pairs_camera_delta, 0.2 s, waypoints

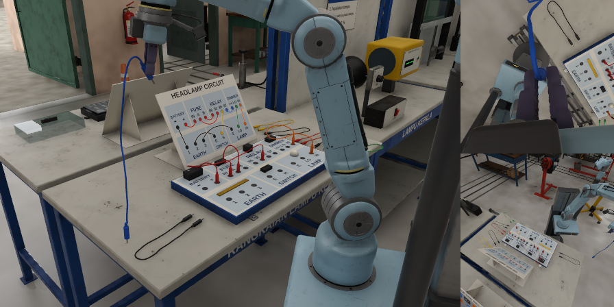R -164 -173 801, -17 92 35, -40 -39 83, 10. Base. Camera 666, 0 -90 -43

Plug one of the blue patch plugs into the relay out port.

position x=+0 y=+0 z=+1 rotation rx=-0.1 ry=+0.0 rz=+0.0 grip=-10 | base forward=-40 left=-73 turn_left=-0.1
